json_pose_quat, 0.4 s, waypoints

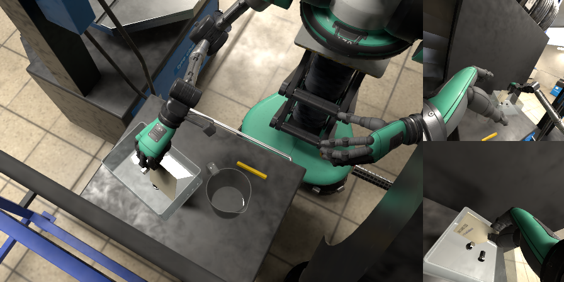R 627 -302 906, 25 -8 -97, 94 -22 26, 0, tips 15 43 125, 21 52 125, 5 53 125, -11 45 120, -27 51 109. L 418 67 1097, 8 -92 -39, -93 7 -36, 96, tips 15 12 123, 21 -106 124, 4 -106 125, -13 -107 122, -28 -104 102. Camera 830 8 1826, -33 -21 -92, -48 88 -3
{"right": {"position": [0.627, -0.302, 0.906], "rotation": [0.108, 0.777, 0.616, 0.074], "gripper": 0.000, "thumb": [0.015, 0.043, 0.125], "index": [0.021, 0.052, 0.125], "middle": [0.005, 0.053, 0.125], "ring": [-0.011, 0.045, 0.120], "little": [-0.027, 0.051, 0.109]}, "left": {"position": [0.418, 0.067, 1.097], "rotation": [0.284, 0.490, -0.673, 0.475], "gripper": 0.096, "thumb": [0.015, 0.012, 0.123], "index": [0.021, -0.106, 0.124], "middle": [0.004, -0.106, 0.125], "ring": [-0.013, -0.107, 0.122], "little": [-0.028, -0.104, 0.102]}}

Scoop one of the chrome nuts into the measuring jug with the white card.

{"right": {"position": [0.627, -0.303, 0.904], "thumb": [0.015, 0.070, 0.112], "index": [0.019, 0.034, 0.116], "middle": [0.005, 0.045, 0.121], "ring": [-0.011, 0.044, 0.119]}}
